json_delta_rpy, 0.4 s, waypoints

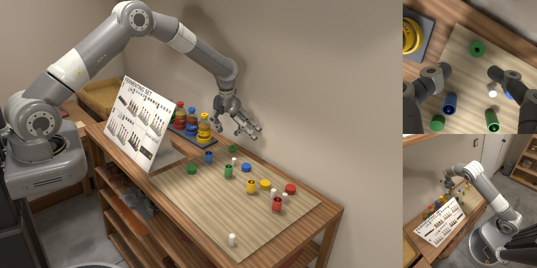R 750 127 125, 14 8 -99, 63 -77 3, 50, tips 0 -38 176, 30 123 158, 0 36 178, -30 124 157. Base. Camera 140 -897 796, 37 78 -50, 91 -42 1

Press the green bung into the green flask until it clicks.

{"arm": {"position": {"x": 23.6, "y": -3.5, "z": -27.5}, "rotation": {"roll": 0.1, "pitch": -0.6, "yaw": -4.7}, "thumb": {"thumb_x": 0.0, "thumb_y": 0.1, "thumb_z": 0.1}, "index": {"index_x": 0.0, "index_y": 1.8, "index_z": -1.2}, "middle": {"middle_x": 0.0, "middle_y": 0.2, "middle_z": 0.0}, "ring": {"ring_x": 0.0, "ring_y": 0.1, "ring_z": -0.1}}}
